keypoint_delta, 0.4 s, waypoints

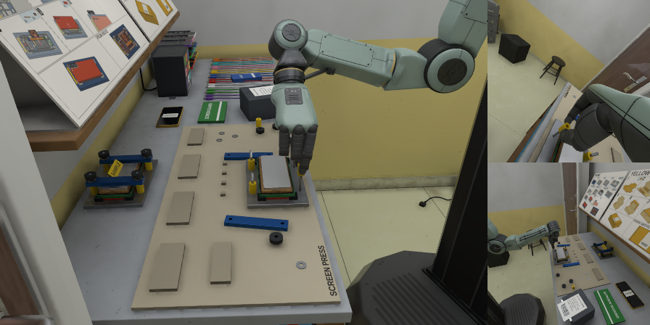R 106 415 707, 0 100 -6, 1 -6 -100, 2, tips 19 41 148, 22 72 150, 9 53 77, -13 50 69. Base. Camera 504, -2 50 87, 100 3 0

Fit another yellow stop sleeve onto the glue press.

R500529500500501496500501505t500506499i500495499m500499501r500500501 B500500500
